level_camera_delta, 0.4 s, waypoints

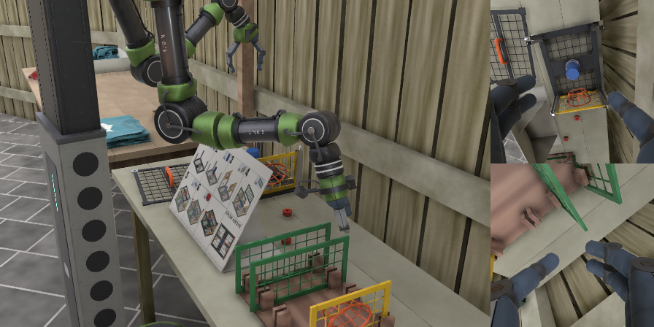R 223 582 1074, 31 88 36, -1 -37 93, 29, tips 0 -23 145, 12 23 146, -12 22 147. L 1 398 1854, 0 100 0, 98 0 19, 79, tips 0 49 146, 12 -48 147, -12 -48 147. Base. Camera 1582, 0 38 92, 100 0 0

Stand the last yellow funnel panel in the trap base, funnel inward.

R496509365466444525501t500500500i500500500m500500500 L500500500500500500501t500500500i500500500m500500500 B500500500
